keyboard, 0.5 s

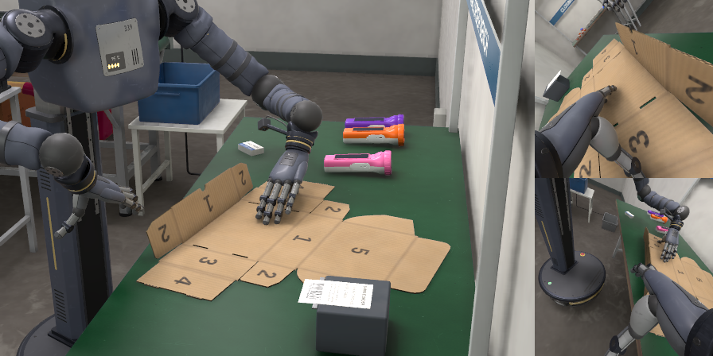R -338 634 1346, -20 97 13, 60 2 80, 96, tips 15 -36 107, 21 130 107, 4 131 108, -13 131 104, -31 124 85. L 28 722 1611, 1 100 -3, 45 2 89, 96, tips 20 38 105, 26 -138 103, 4 -146 110, -15 -131 111, -36 -120 88. Base. Camera 1478, 0 37 93, 100 1 0

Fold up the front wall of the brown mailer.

R> d17 f58 w1 k11 e5 l6 B 0 0 -0.1
